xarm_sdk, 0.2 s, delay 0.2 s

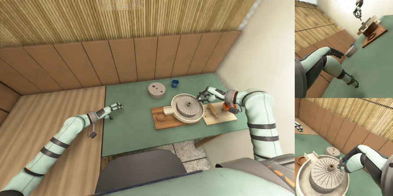R 357 -336 179, 17 42 -89, 92 26 29, 0, tips 13 31 104, 13 48 105, 5 38 53. L 417 109 63, 29 -50 -82, -41 71 -58, 81, tips 13 10 103, 18 -89 104, 3 -89 105. Base. Camera 97 -14 613, 58 -11 -81, -17 -98 1
right.set_servo_cartesian([356.8, -335.8, 179.2, 161.8, -20.4, 112.0])
right.set_gripper_position(0)
right.move_thumb(13.0, 30.7, 104.2)
right.move_index(13.4, 47.8, 105.2)
right.move_middle(5.5, 37.7, 53.1)
left.set_servo_cartesian([417.5, 108.6, 63.2, -144.8, 0.0, -149.7])
left.set_gripper_position(850)
left.move_thumb(12.7, 10.3, 103.3)
left.move_index(17.8, -89.0, 104.3)
left.move_middle(3.4, -89.5, 105.3)
base.move(0.0, 0.0, 0.0)

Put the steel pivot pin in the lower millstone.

right.set_servo_cartesian([362.6, -321.2, 187.3, 168.4, -33.1, 98.1])
right.move_thumb(14.8, 43.5, 99.4)
right.move_index(15.4, 34.7, 100.2)
right.move_middle(5.4, 37.7, 53.7)
left.set_servo_cartesian([417.4, 108.5, 63.2, -144.8, 0.0, -149.7])
left.move_thumb(12.7, 10.2, 103.3)
base.move(0.0, 0.1, 0.0)
